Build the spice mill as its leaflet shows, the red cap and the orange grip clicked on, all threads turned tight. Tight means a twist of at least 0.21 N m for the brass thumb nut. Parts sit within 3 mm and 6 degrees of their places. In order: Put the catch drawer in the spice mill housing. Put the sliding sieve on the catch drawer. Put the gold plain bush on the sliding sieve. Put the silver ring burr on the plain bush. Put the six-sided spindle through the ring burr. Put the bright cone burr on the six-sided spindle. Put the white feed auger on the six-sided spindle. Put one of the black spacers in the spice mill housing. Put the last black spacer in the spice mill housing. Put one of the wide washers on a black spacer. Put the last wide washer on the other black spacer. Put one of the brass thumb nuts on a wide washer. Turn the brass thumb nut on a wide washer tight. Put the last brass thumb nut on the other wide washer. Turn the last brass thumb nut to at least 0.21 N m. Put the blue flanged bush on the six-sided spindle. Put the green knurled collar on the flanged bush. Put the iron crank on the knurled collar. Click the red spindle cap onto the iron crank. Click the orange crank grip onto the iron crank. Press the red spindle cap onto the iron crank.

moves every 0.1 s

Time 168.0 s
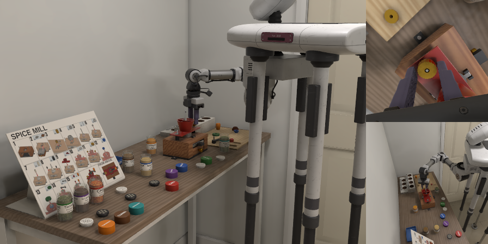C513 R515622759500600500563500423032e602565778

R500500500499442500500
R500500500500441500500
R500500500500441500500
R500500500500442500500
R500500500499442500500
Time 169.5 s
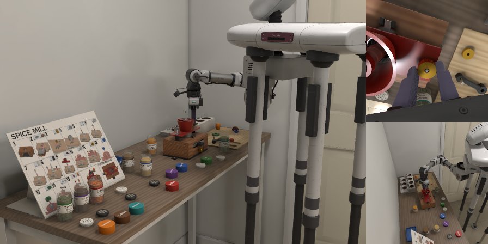C513 R515622759500600501501499600027e602575779

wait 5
R500502500
hold
hold
R500502500500523500500e500501500
R500502500500545500500
R500502500500557500500
R500502500500558500500
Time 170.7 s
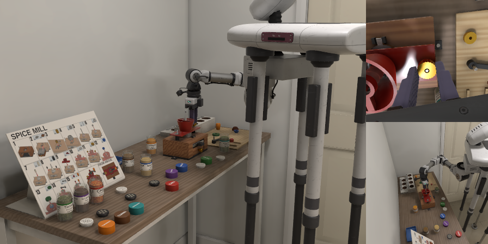C513 R515622759500600501548499588027e602574779

R500502500500559499500e500496501
R500502500500559499500
R500502500500559500500
R500502500500558500500
R500502500500558500500
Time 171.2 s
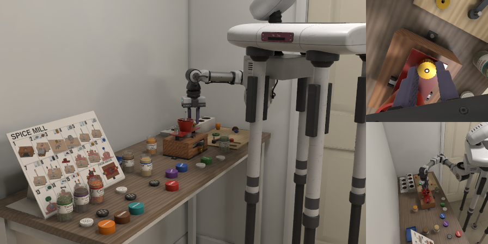C513 R515622759500600500600500506027e602570779

R500502500500559500500
R500502500500559500500
R500502500500559500500e501494499
R500502500500559500500
R500502500500559500500
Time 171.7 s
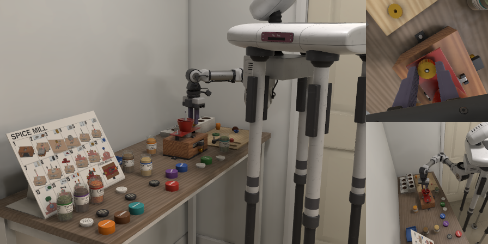C513 R515622759500600500559500419027e603566778

R500502500500559500500
R500502500500558500500
R500502500500558500500
R500502500500559499500e500491499
R500502500499559499500
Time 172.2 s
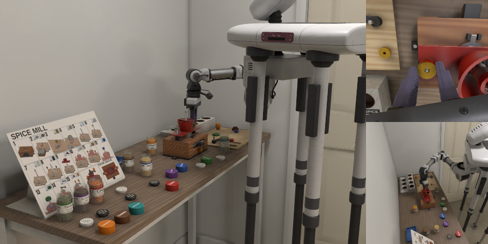C513 R515622759499600500473500404027e603561777

R499502500500559500500
R499502500500559500500
R500502500500559500500
R500502500500559500500
R500502500500558500500e499489497
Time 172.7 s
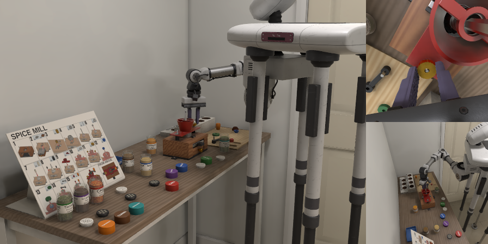C513 R515622759499600500402499482027e603554776

R500502500500558500500
R500502500500559500500
R500502500500559500500
R500502500500555500510
R500502500500537500505
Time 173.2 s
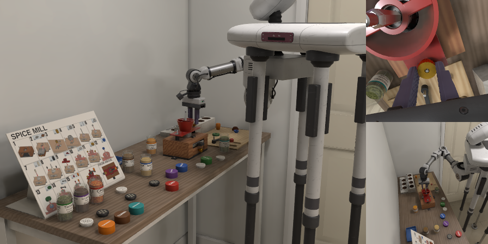C513 R515622759499600501431499572027e602546774

R500502500500514500500
R500502500500482500500e501509503
R500500500500458500500
R500500500500445500500
R500500500500442500500
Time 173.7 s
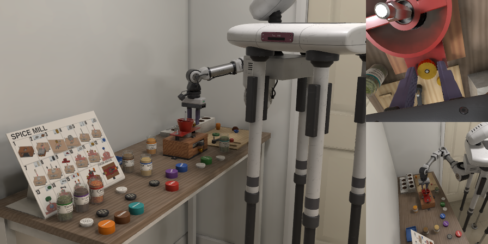C513 R515622759500600500411499546032e603550775

R499500500500441500500
R500500500500441500500
R500500500500442500500e501517504
R500500500500442500500
R500500500500441500500
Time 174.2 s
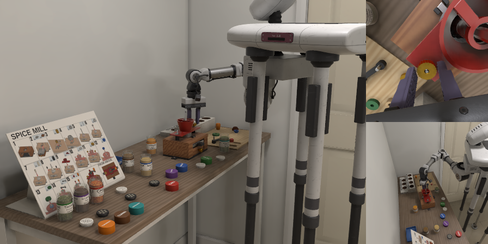C513 R515622759500600500414500449032e603558777

R500501500500441500500
R500501500500442500500
R500500500500442500500
R500500500500442501500
R500500500500442500500
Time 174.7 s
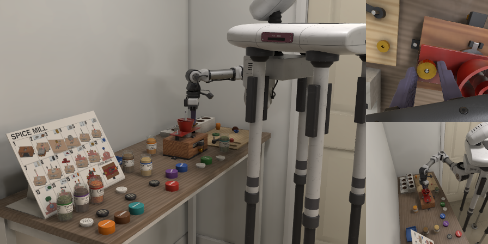C513 R515622758500600500499500400032e603563778

R500500500500442500500
R500500500500441500500
R500500500499441500500
R500500501500442500500
R500500500500442500500e499512502
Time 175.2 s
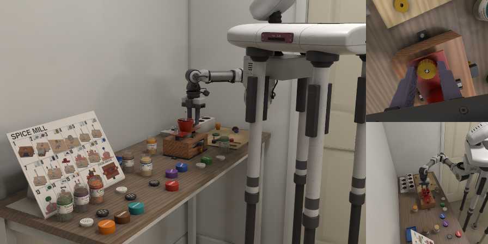C513 R515622759500600500584500446032e602567778

R500501500500441500500
R500500500500441500500
R500500500500442500500
R500500500500442500500
R500500500500442500500
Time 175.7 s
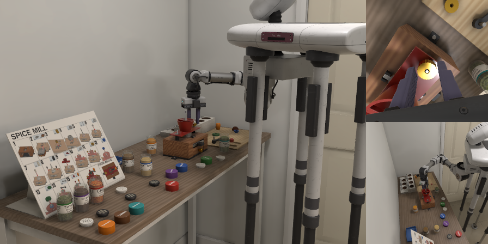C513 R515622759500600500590500543032e602572779

R500500500500441500500
R500500500500441500500
R500500500500442500500
R500500500500446500468
R500500500500465500500
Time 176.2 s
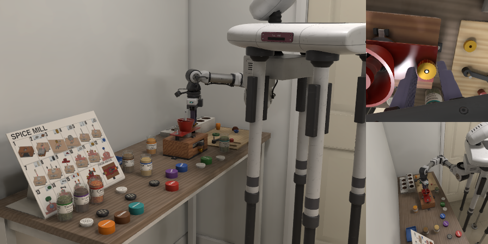C513 R515622759500600501512499599032e602575779

hold
hold
hold
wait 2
R500501500500523500500e500500500
R500501500500545500500
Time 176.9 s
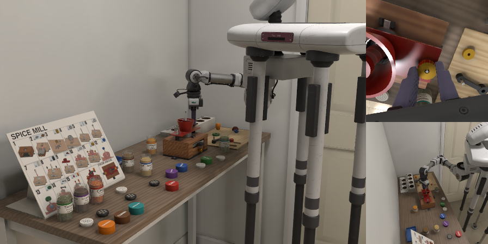C513 R515622759500600500510500600027e602575779

R500501500500558500500
R500501500500558500500e500496500
R500501500500558500500
R500501500500558500500
R500501500500558499500
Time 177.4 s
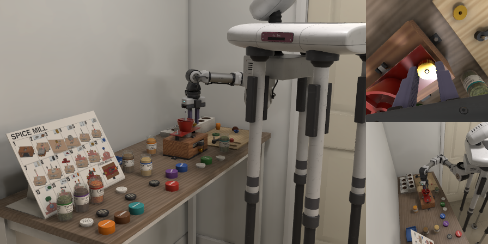C513 R515622759500600500589500545027e602572779

R500501500500558499500
R500501500500558500500
R500501500500558500500e500494499
R500501500500558500500
R500501500500559500500
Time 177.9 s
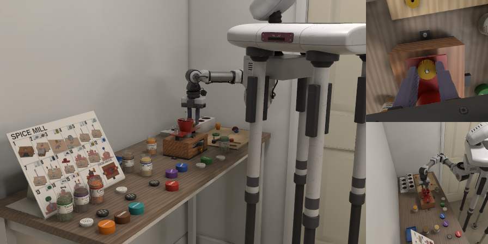C513 R515622759500600500586500449027e602569778

R500501500500559500500
R500501500500558500500
R500501500500558500500e500493499
R500501500500558499500
R499501500500558499500
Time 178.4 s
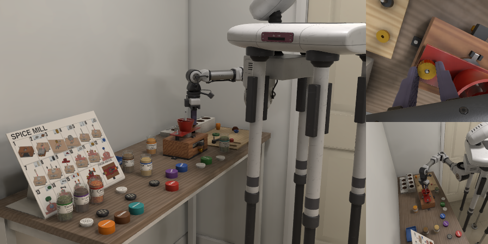C513 R515622759500600500502500400027e603564778

R499501500500558500500
R499501500500558500500
R499501500500558500500e500490498
R499501500500558500500
R500501500500558500500
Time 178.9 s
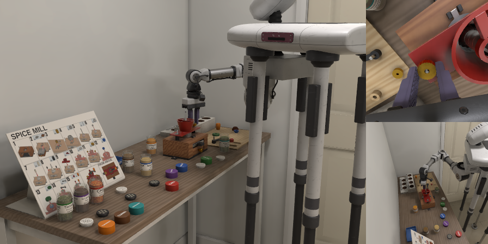C513 R515622759500600500422500437027e603558777

R500501500500559500500
R499501500500559500500e499489498
R499501500500558500500
R499501500500558499500
R500501500500558499500
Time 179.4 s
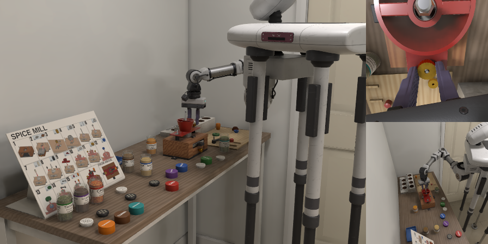C513 R515623759499600500409499542027e603551775

R500501500500554500510
R500501500500537500506e499492498
R500501500500513500500
R500500500500482500500
R500500500500457500500
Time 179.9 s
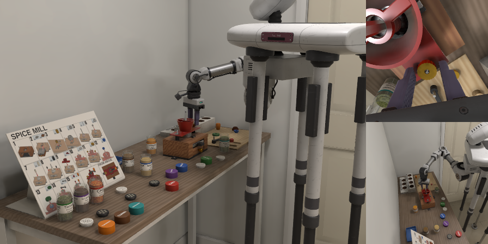C513 R515623759499600500435499576037e602548774

R500500500500444500500
R500500500500441500500
R499500500500441500500
R500500500500442500500e501517504
R500500500500442500500
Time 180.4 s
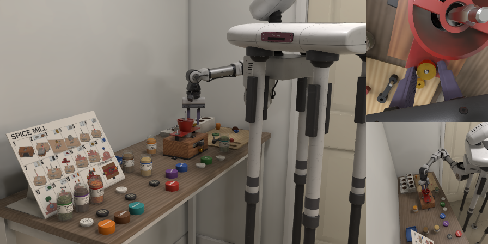C513 R515623758500600500401500487033e603555776

R500500501500442501500
R500500501500441501500
R500500500500441500500
R500500500500442500500
R500500500500442500500
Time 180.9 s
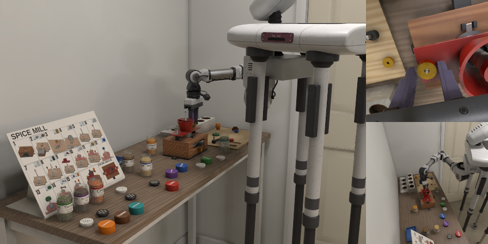C513 R515623759500600499459499409033e603562777

R500500500500442500500
R500500500500441500500
R500500500500441500500
R500501500500442500500
R500500500500442500500
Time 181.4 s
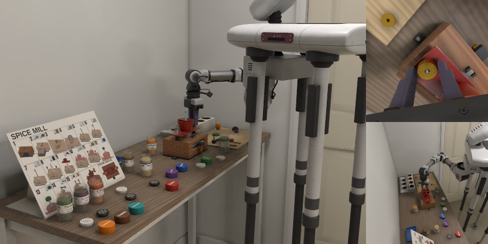C513 R515623759501600500556499417033e602566778

R500500500500442500500
R500500500500441500500
R500500500499441500500e499512502
R500500500499442500500
R500500500500442500500
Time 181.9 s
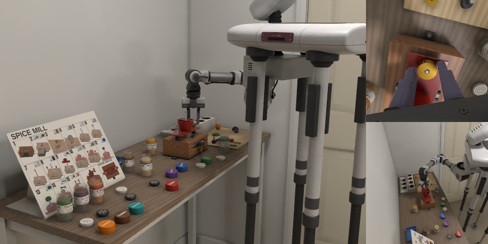C513 R515623759501600500600499504033e602571779

R500500500500442500500
R500500500500441500500
R500501500500442500500
R500500500500442501500
R500500500500442500500
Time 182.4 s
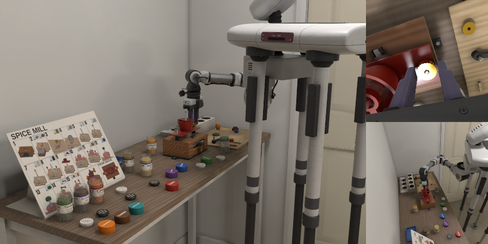C513 R515623759500600501550499587033e602574779

R500500500500445500468
R500500500500465500500
R500500500
hold
hold
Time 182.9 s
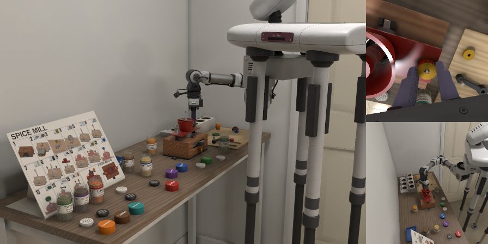C513 R515623759500600501501499600027e602575779

hold
hold
hold
R500500501500523500500e499501500
R500500501500545500500
R500500501500557500500
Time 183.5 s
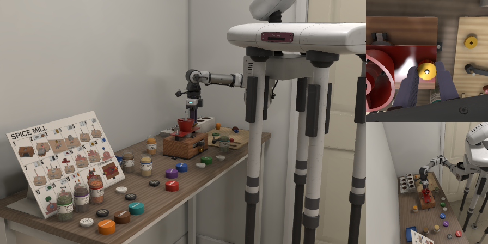C513 R515623759500600501539500592027e602575779

R500500501500558500500
R500500501500559500500
R500501500500559499500
R500501500500558499500e499494500
R500501500500558499500
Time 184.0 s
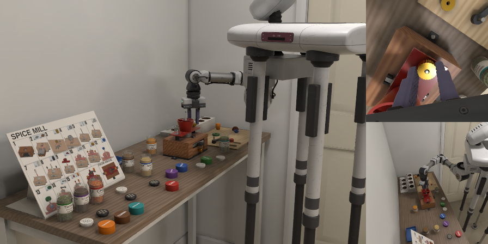C513 R515623759501600500599499517027e602572779

R500500500500558500500
R500500500500558500500
R500500500500558499500e500494500
R500500500500558499500
R500500500500558499500
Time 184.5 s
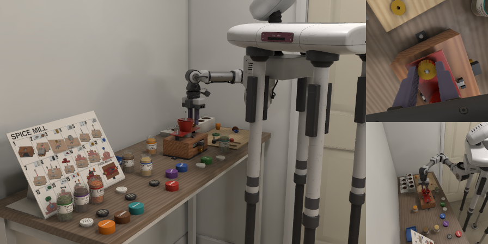C513 R515623759501600500567499425027e602568778

R500500500500558500500
R500500500500558500500
R500500500500558500500e501493499
R499500500500558500500
R499500500500559500500
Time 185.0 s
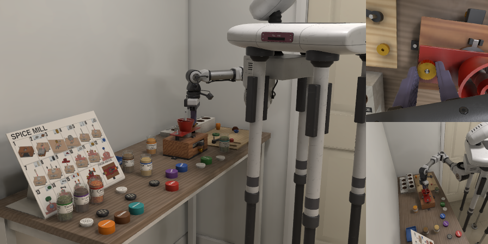C513 R515623759500600499472499404027e603564778

R499500500500559500500
R499500500500558500500
R499500500500558499500
R499500500500558499500e498489498
R499500500500558500500
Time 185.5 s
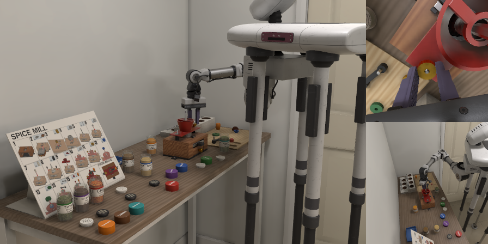C513 R515623759499600499404499473027e603557776

R499500501501558500500
R499500501500558500500
R499500501500558500500e498488497
R499500501500558500500
R500500501500554499510
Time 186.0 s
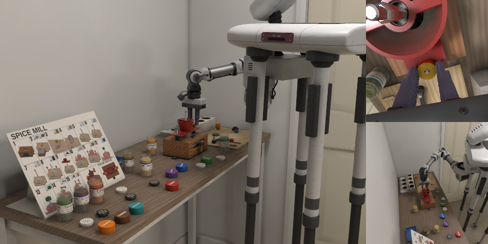C513 R515623759499600500425499567027e603551775

R500500500500536499505
R500500500500513500500
R499500500500482500500
R500500500500458500500
R500501500500445500500
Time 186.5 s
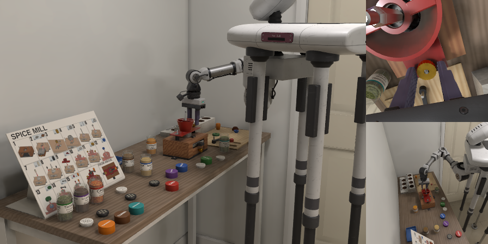C513 R515623759499600500416500555032e603550775

R500501500500443500500e502518505
R500500500500443500500
R500500500500443500500
R500500500500443501500
R500500500500442501500
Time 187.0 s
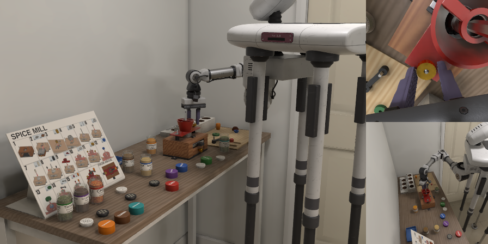C513 R515623759499600499408499460032e603558777

R500500500500442500500
R500500500500443500500
R500500500500443500500
R500500501500443501500
R500500500500443501500
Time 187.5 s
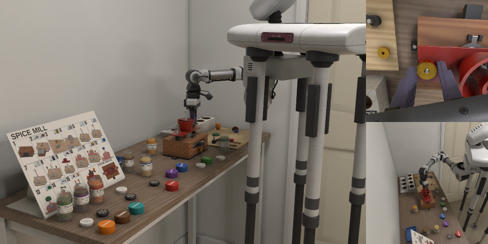C513 R515623759500600499484499401032e603563778

R500500500500443500500
R500500500500443500500
R500500500500442500500e499512502
R500500500500442500500
R500500500500443500500
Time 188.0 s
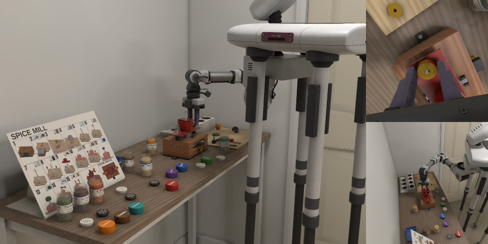C513 R515623759501600500575499433032e602568778

R500500501500443500500
R500500500500443500500
R500500500500443500500
R500500500500443500500
R500500500500442500500
